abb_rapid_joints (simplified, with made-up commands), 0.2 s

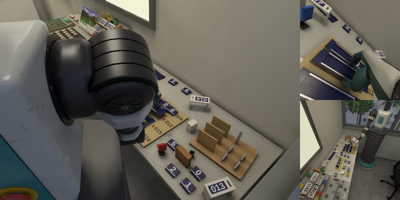R joints 21 0 59 -36 -68 72, 505 -328 45, -5 -2 -100, 45 -89 0, 44, tips 15 18 124, 23 77 125, 6 77 125, -10 42 56, -22 42 51. Torso joints 458. Base. Camera -231 -182 754, 72 -14 -68, -20 -98 -1
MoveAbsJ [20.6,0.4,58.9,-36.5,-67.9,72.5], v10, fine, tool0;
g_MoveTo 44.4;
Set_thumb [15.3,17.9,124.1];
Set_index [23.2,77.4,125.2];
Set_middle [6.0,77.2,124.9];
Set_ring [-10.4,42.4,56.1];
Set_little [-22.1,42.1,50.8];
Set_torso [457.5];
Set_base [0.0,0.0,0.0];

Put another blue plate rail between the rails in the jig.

MoveAbsJ [20.8,0.3,57.1,-37.7,-66.8,74.3], v40, fine, tool0;
g_MoveTo 29.6;
Set_thumb [17.5,42.2,117.9];
Set_index [22.2,64.1,123.1];
Set_middle [5.7,64.1,121.7];
Set_ring [-10.6,42.7,55.9];
Set_little [-21.6,42.1,50.7];
Set_base [0.1,0.1,0.0];
